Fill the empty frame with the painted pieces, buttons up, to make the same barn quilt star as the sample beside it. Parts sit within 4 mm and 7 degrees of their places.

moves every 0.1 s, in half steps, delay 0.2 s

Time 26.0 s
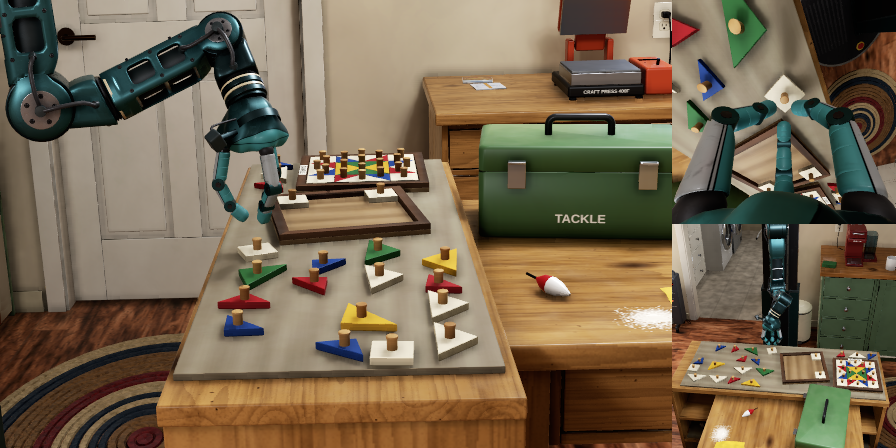C517 R470607630500600500446500584022t500481652i517510652m483510652e398567631

hold
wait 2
R500516500
R500532500
R500538502
R500536502t500502500i498499500m502499500
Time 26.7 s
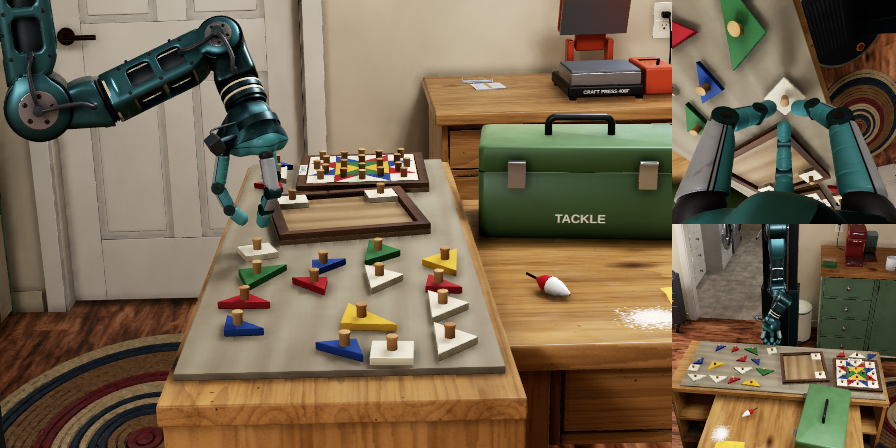C517 R470610630500600500446500584022t500481652i517510652m483510652e397567631

R500528500t500505500i496498500m504498500
R500520500
R500512500t500505500i496497500m504498500
R500506500t500505500i495497500m504498500
Rt500505500m504498500
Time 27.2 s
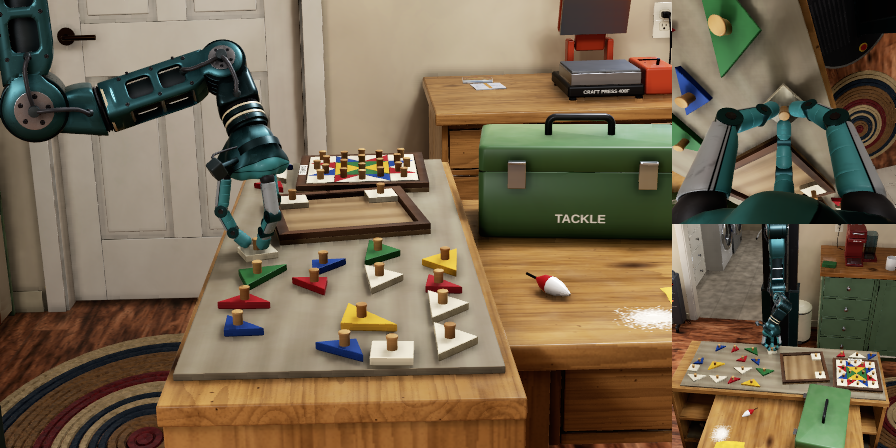C517 R470617630500600500446500584013t500486652i513508653m487508652e396567631

Rt500503500i498499500m505497500
Rt500503498i496498497m504498497
Rt500506497i492495495m508495495
hold
Rt500505497
R500500500
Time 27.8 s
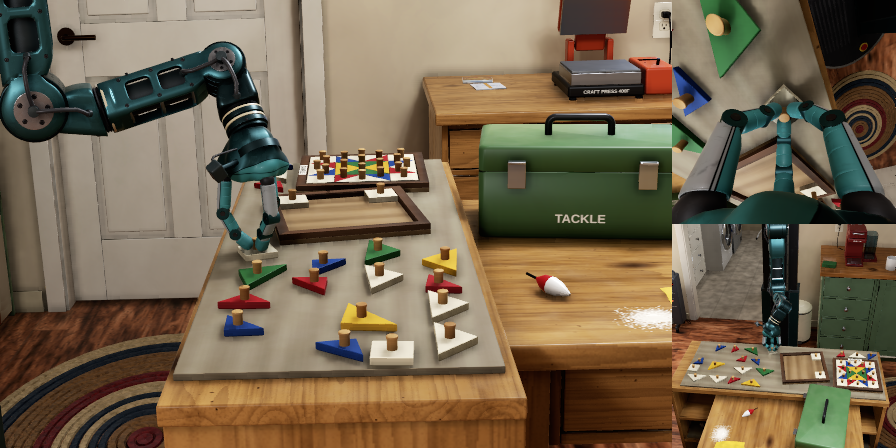C517 R470617630500600500446500584008t500488652i511506652m489506652e396567631

hold
R500496500
R500478500
R504458504500502500500
R516448523500506500500
